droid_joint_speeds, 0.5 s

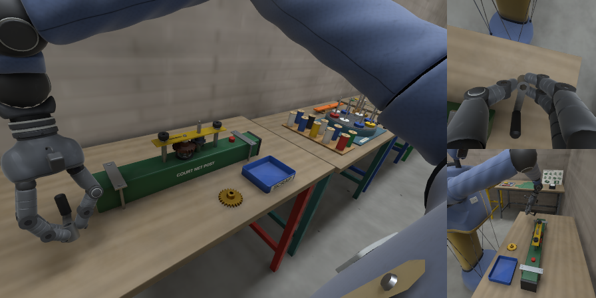R joints 114 1 -107 104 -64 37 95, 530 203 103, -33 -2 -95, -17 98 4, 11, tips 0 -18 176, 15 15 177, -15 17 178. Torso joints 562. Camera 152 163 472, 65 -56 -51, -60 -80 11

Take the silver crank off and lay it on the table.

[-0.14, -0.05, -0.11, -0.05, 0.05, -0.10, -0.04, 1.00, 0.000, -0.020, 0.013, 0.000, 0.016, 0.009, 0.000, 0.017, 0.007, -0.001]
